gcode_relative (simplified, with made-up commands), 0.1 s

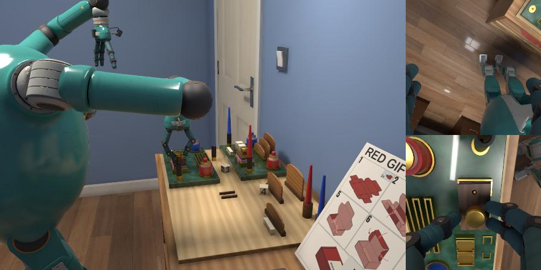R 421 -143 95, 0 1 -100, -90 43 0, 29, tips 0 -23 145, 12 22 146, -12 23 146. L 358 254 383, 0 -1 -100, 0 -100 1, 126, tips 0 75 145, 12 -74 147, -12 -74 147. Base. Camera -181 -1047 507, 59 75 -31, 78 -62 -3

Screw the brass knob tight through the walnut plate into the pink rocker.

T1 G91 G1 X0.0 Y0.6 Z0.1 A0.0 B0.0 C11.9 S28.6
